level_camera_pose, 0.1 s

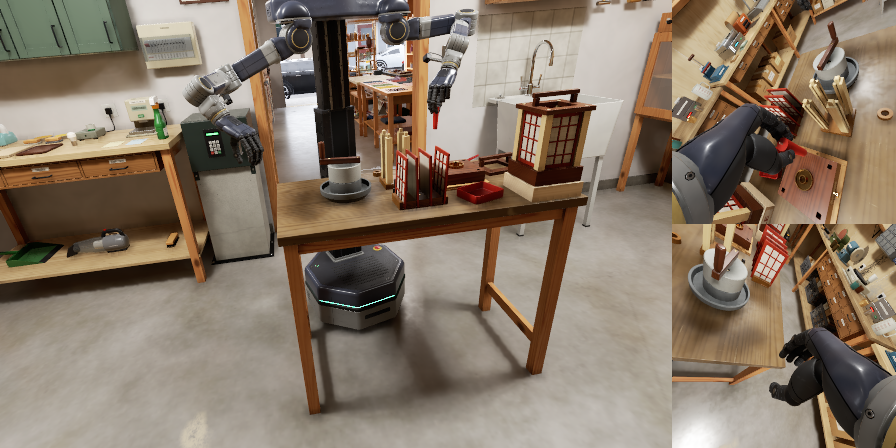R -293 300 1123, 0 100 0, 96 0 -29, 43, tips 15 18 124, 21 76 125, 4 77 125, -12 77 122, -27 79 109. L 342 240 1391, -3 100 -3, 61 4 79, 12, tips 15 -33 124, 24 -60 125, 6 -61 125, -10 -43 56, -22 -42 51. Base. Camera 1303, -3 43 90, 100 8 0
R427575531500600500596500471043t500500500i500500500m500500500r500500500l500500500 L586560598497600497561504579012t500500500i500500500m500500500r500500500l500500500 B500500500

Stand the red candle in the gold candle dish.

L596566593498600497548503587001t501485495i498508497m500507497
